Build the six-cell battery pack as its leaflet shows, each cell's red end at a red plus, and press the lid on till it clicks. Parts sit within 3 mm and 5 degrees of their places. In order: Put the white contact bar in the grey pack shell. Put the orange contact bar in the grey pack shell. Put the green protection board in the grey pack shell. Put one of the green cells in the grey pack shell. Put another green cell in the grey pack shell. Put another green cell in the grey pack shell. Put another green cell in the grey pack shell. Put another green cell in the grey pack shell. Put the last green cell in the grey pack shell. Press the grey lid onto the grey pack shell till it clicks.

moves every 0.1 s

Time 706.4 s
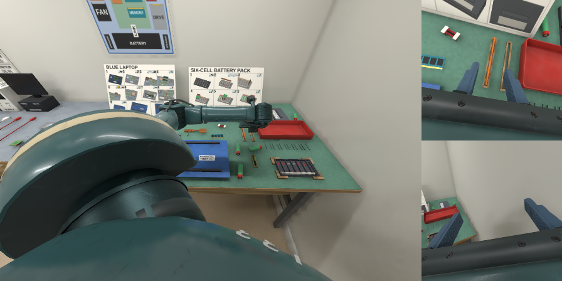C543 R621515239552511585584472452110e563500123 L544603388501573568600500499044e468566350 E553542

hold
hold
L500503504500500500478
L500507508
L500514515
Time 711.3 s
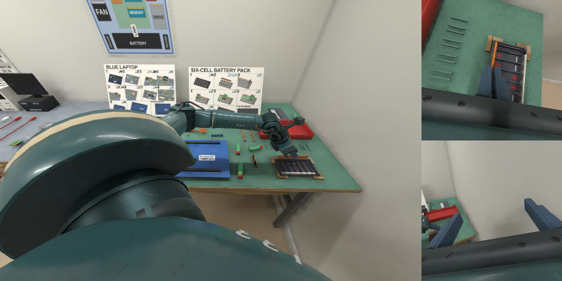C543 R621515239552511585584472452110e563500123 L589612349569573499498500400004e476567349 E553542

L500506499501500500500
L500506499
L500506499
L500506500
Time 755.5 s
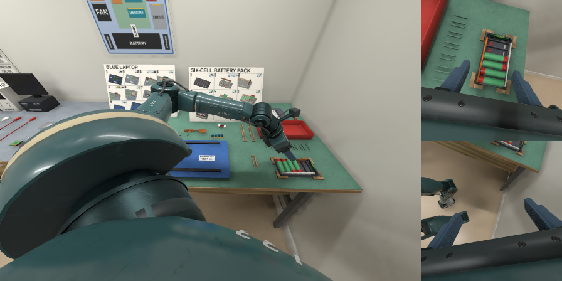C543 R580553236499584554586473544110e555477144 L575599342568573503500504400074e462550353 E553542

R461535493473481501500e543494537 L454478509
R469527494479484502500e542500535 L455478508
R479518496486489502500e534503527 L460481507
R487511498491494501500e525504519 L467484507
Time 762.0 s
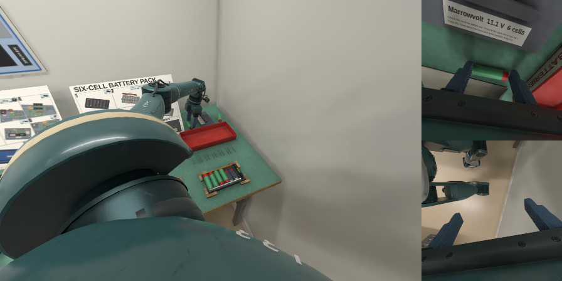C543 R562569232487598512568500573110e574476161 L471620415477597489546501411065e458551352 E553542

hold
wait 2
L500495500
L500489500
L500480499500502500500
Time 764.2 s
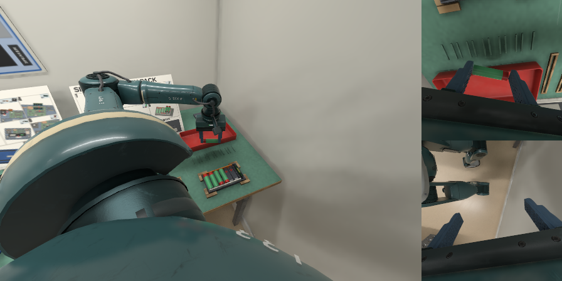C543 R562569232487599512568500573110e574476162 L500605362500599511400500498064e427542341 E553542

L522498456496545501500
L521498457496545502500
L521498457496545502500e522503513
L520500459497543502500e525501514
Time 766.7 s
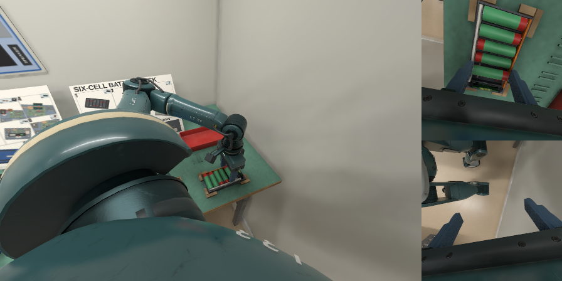C543 R562568232487599512568500573110e574476161 L516616329499600502461498592064e446548350 E553542

L500505500
L500504500
L500503500
hold
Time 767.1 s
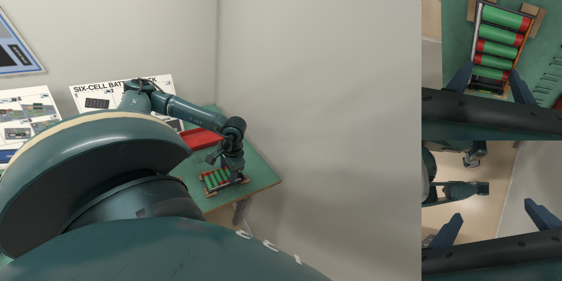C543 R562568232487598512568500573110e574476161 L516617329499600502461498592064e446548350 E553542

hold
hold
hold
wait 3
L499500500500500500514
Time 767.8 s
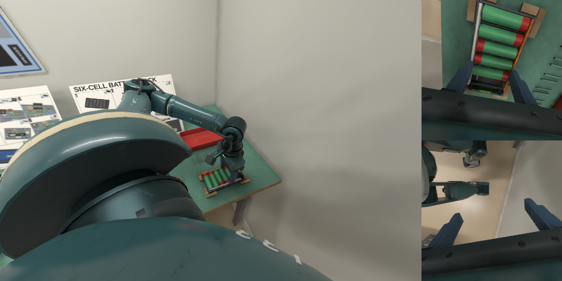C543 R562568232487598512568500573110e574476161 L516617329499600502461498592064e446548350 E553542

L499500500500500500510
hold
hold
L500498500
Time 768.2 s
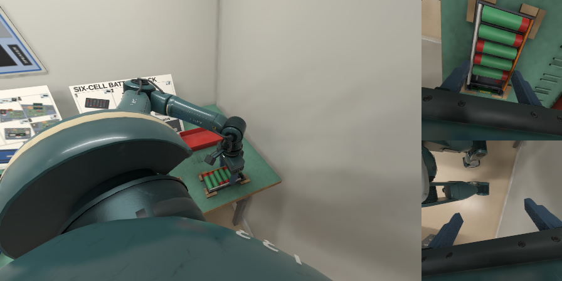C543 R562568232487598512568500573110e574476161 L516617329499600502461498592074e446548350 E553542

L500495500
L500490500500499500500
L500484502500496501500
L500481507500490501475
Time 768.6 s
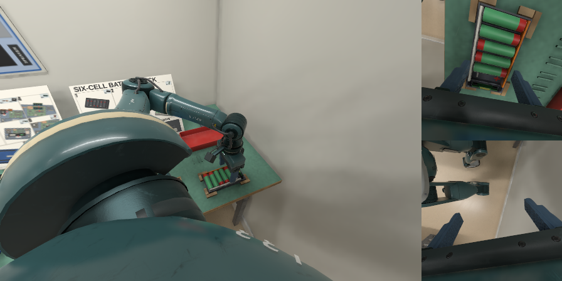C543 R562568232487599512568500573110e574476161 L516613329498600502459498591074e446547350 E553542

L500484514499481503500
L499489519497472504500
L499494524495464505500
L498498527495459505500
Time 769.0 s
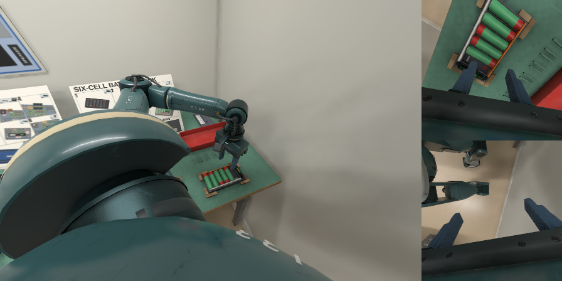C543 R562568232487598512568500573110e574476161 L515608335495600498434498575052e445546349 E553542

L499500529494457504500
L500500529494457503500
L501499528493457502500e495496499
L501499528493457500500
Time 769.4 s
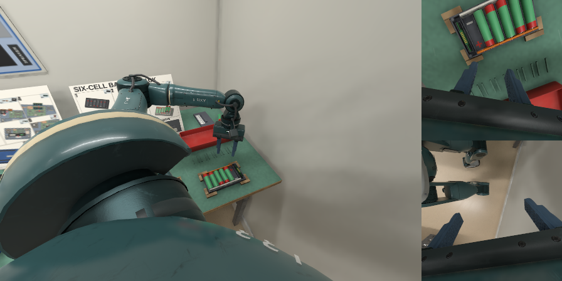C543 R562568232487599512568500573110e574476161 L515608348496598483401498515049e443545349 E553542

L502498529493457499500
L502499529493457499500
L503499530494457498500
L503499531495457496500
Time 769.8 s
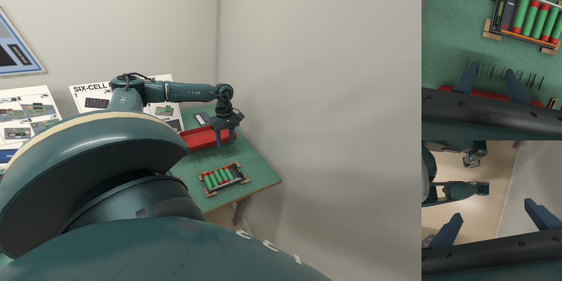C543 R563568232487598512568500573110e574476161 L516607358509596475408498461049e440545348 E553542

L502499531495458495500
L503499532495458494500
L503499533496457494500
L503499534498457493500
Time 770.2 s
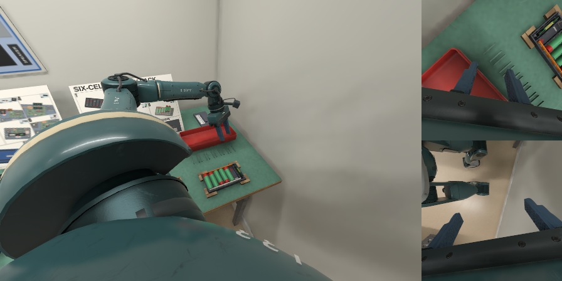C543 R562568232487598512568500573110e574476161 L517607373533592482454499411049e435544345 E553542

L502498535499457493500
L501498535500457493500
L501498535501457493500
L500498536502457493500
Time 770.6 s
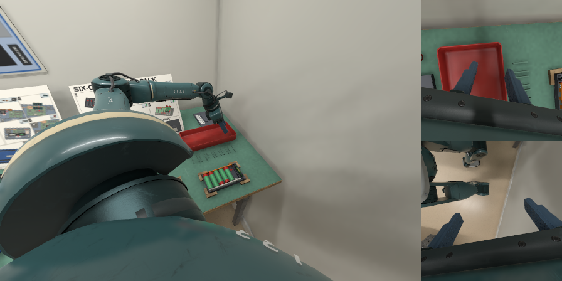C543 R562568232487598512568500573110e574476161 L518606388547588507515500401049e431543343 E553542

L499499536503457493500
L498499536504457493500
L498498535505457494500
L496498536506457495500
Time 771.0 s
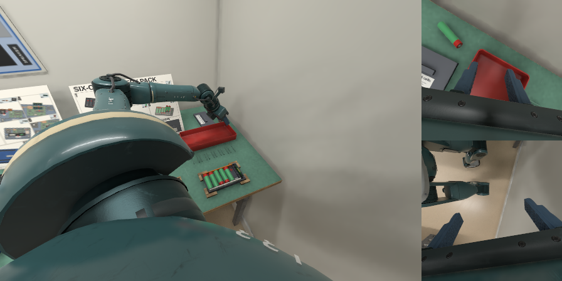C543 R563568232487599512568500573110e574476161 L517605403541583539569500428049e432544344 E553542

L495499536506456496500e522503512
L494499534507457497500
L494497531507461498500
L494499525506467499500
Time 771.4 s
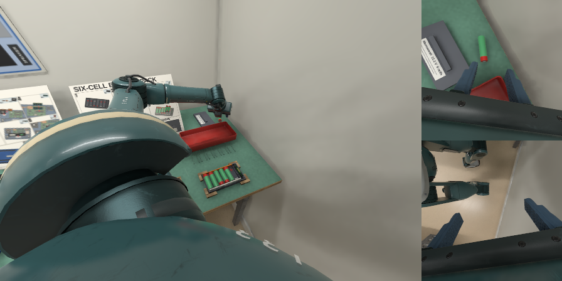C543 R562568232487599512568500573110e574476161 L515605416518577561596500473049e442546348 E553542

L495499517504476500500
L497499510503485501500
hold
hold
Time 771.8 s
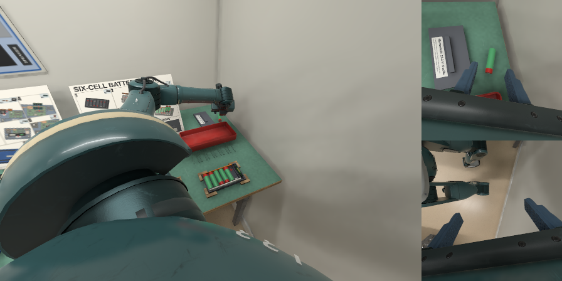C543 R562568232487599512568500573110e574476161 L513604422498573568600500503049e450548351 E553542

L499500500500500500500
hold
hold
L500504503500500500483
L500508507
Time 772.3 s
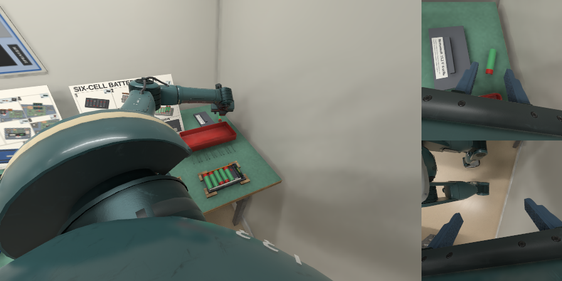C543 R562568232487598512568500573110e574476161 L513605423498573568600500503047e450548351 E553542

L501516514
L501521520
L500523521499499500500
L500522518
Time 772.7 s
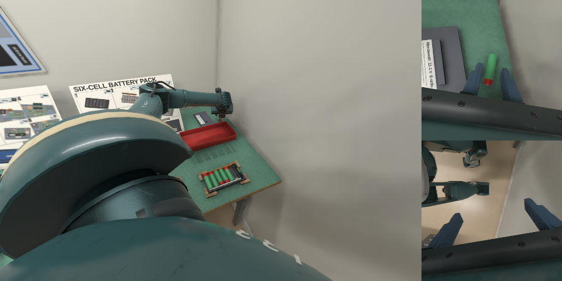C543 R562568232487598512568500573110e574476161 L513612430497574567600500504032e456551352 E553542

L500518512
L500514507
L500509503
L500506501
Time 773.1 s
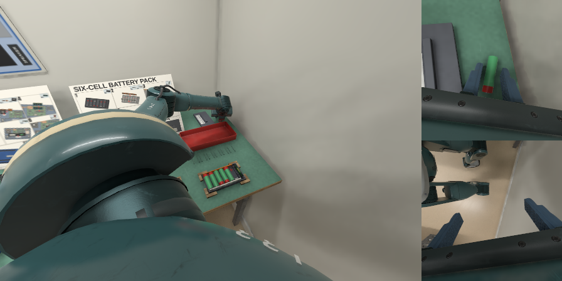C543 R562568232487598512568500573110e574476161 L514619434497574567600500504032e460554352 E553542

hold
L499500500500500500477
hold
hold
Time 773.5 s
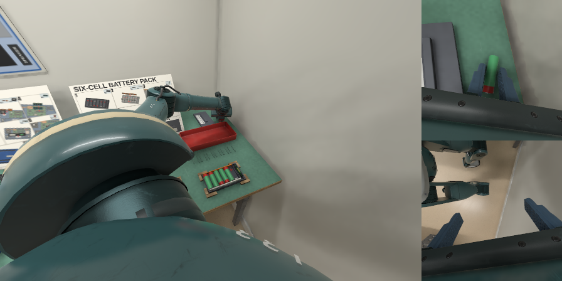C543 R562568232487598512568500573110e574476161 L513619434497574567600500504019e460555352 E553542

hold
hold
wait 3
L500495500
L501489500
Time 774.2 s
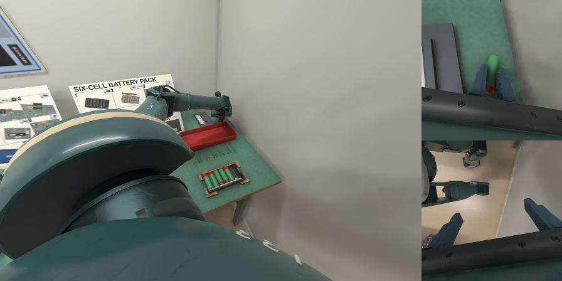C543 R562568232487599512568500573110e574476161 L513619434497574567600500504017e459554352 E553542

L502481499500501500500
L503475494500504500500
L507475483500512500500
L512480470500520500500
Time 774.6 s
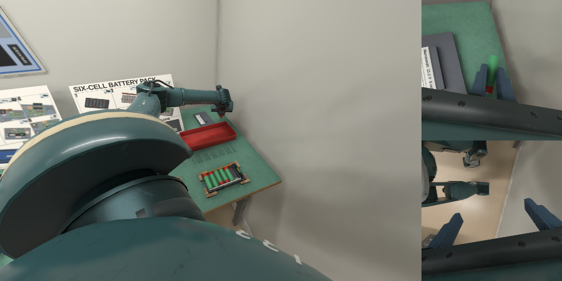C543 R562568232487598512568500573110e574476161 L515609429505574567600500493017e454551351 E553542

L519488455500530500500
L524495443500537500500
L525499435500541499500
L525500432499543499500
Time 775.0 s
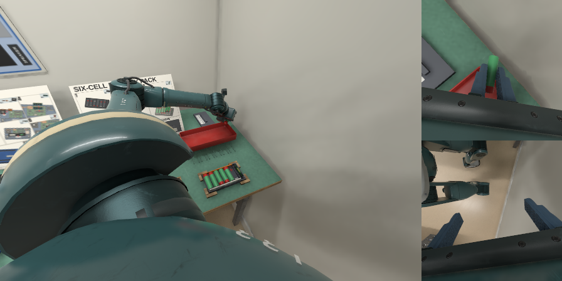C543 R563568232487598512568500573110e574476161 L525606405538573556583500444017e439547347 E553542

L525499431499543500500
L525499430499543500500
L524499430500543499500
L523499431500543499500
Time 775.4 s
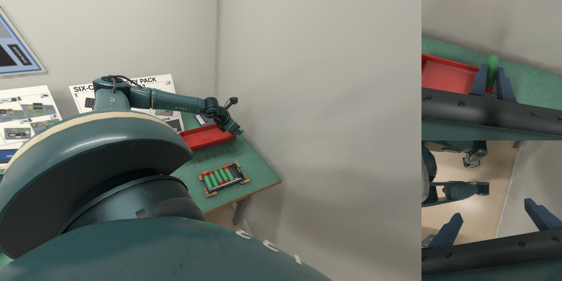C543 R562568232487598512568500573110e574476161 L535606377563574525536501407017e431544343 E553542

L521502435500540500500
L518504440499536500500
L513509455499527499500e510503506
L508513471499518499500e510501506
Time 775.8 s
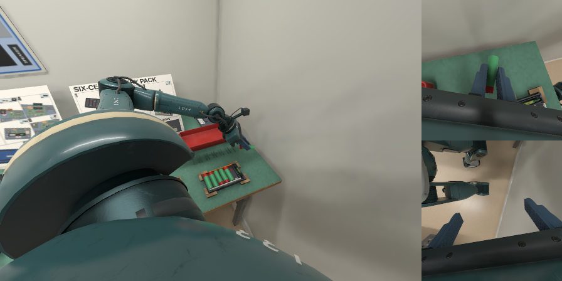C543 R562568232487598512568500573110e574476161 L541608355568573494491500400017e433545344 E553542

L504513487500509500500e509502504
L501510495
L499506499
hold
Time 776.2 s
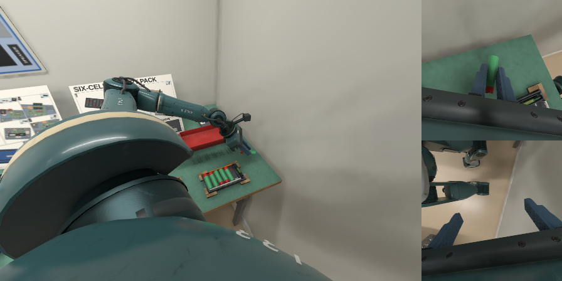C543 R562568232487599512568500573110e574476161 L542612353567574491486501401017e435546345 E553542

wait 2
L500501500
L500502500
L500504500
L500505500
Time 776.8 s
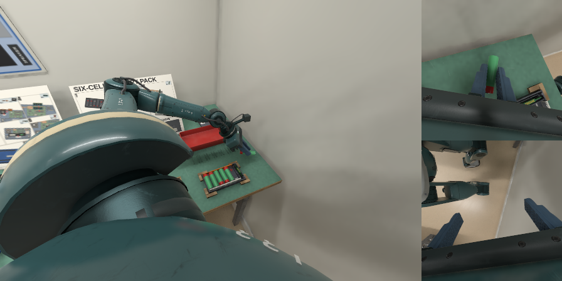C543 R562568232487599512568500573110e574476161 L542613353567574491486500401017e436546346 E553542

L500505500
L500505500
L500506500
L500507500
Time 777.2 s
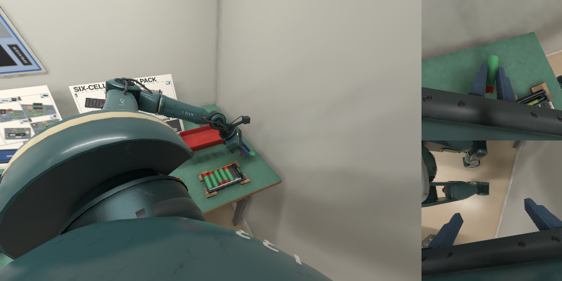C543 R562568232487598512568500573110e574476161 L542615353567574491486500401017e436547346 E553542

L500506500
L500506500
L500506500
L500506500
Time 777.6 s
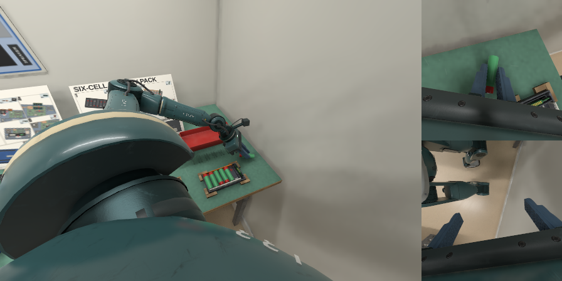C543 R562568232487598512568500573110e574476161 L542618353567574491486500401017e437547346 E553542

L500506500
L500506500
L500505500
L500500500
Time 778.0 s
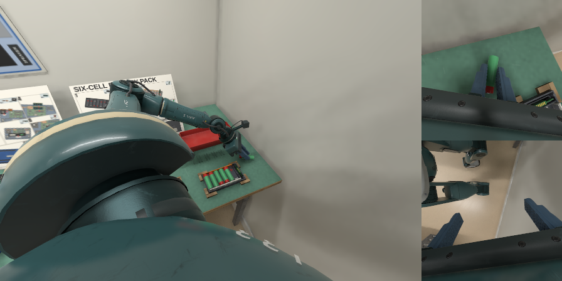C543 R563568232487598512568500573110e574476161 L542620353567574491486501401017e438548347 E553542

hold
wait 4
L500500500500500500515
L499500499
hold
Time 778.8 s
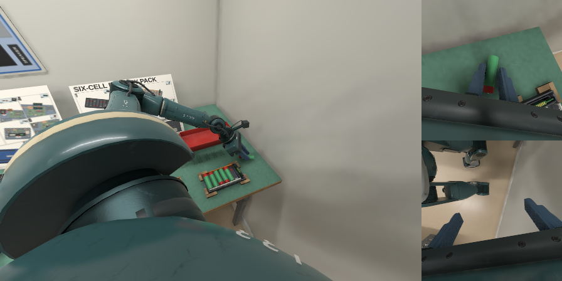C543 R562568232487599512568500573110e574476161 L542619353567574491486500401027e437548346 E553542

hold
hold
L500498501
L500494501
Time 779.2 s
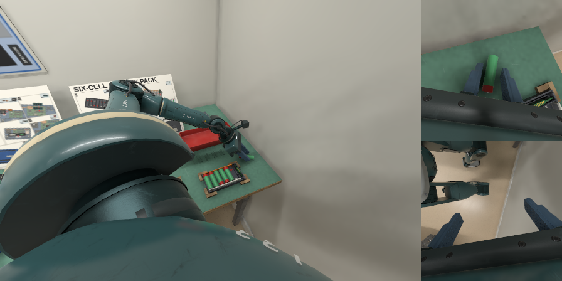C543 R562568232487599512568500573110e574476161 L542619353567574491486500401032e437548346 E553542

L501487500500498500500
L501482500500495500540
L501482499500489501540
L501486499500482501540
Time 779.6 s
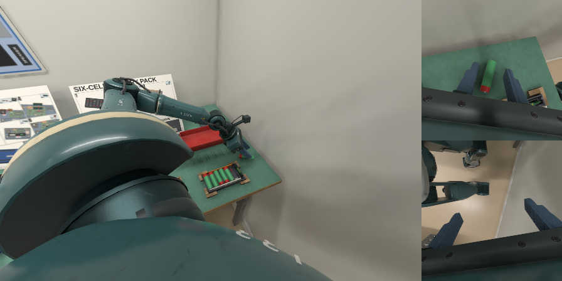C543 R563568232487598512568500573110e574476161 L542613353567574496494500400044e435546345 E553542

L501490499499477501500
L500493499499474501500
L500496499500473501500
L500498499500472501500
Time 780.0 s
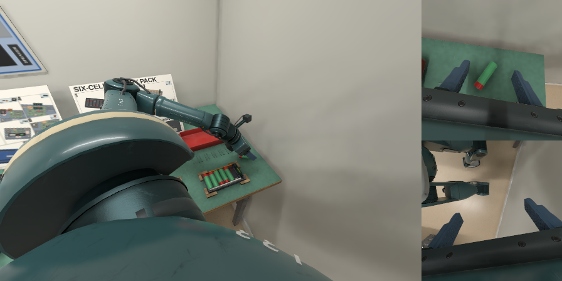C543 R563568232487599512568500573110e574476161 L542610352562575522534501406075e435546345 E553542

L500498499499466501500
L499497498499460501500
L498496498500456501500
L497497497500456501500
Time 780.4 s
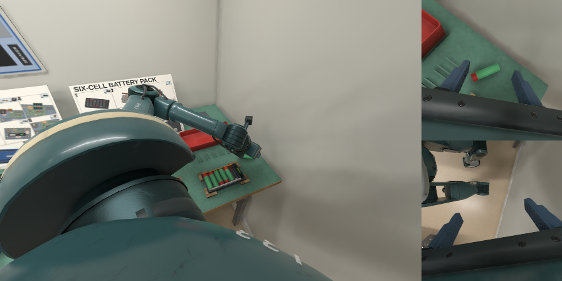C543 R562568232487599512568500573110e574476161 L541608352540576551579500439075e448552350 E553542

L496497495499459501500
L496497495499463501500e549513504
L497499496499472501500e538509501
L498499497500482501500
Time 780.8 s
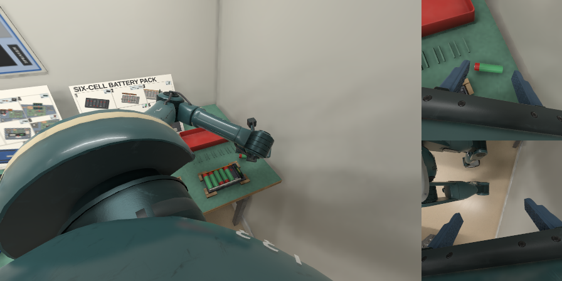C543 R562568232487599512568500573110e574476161 L540607350513577563598499481075e466558352 E553542

L498500498499491501500
hold
L500501500500499500500
hold
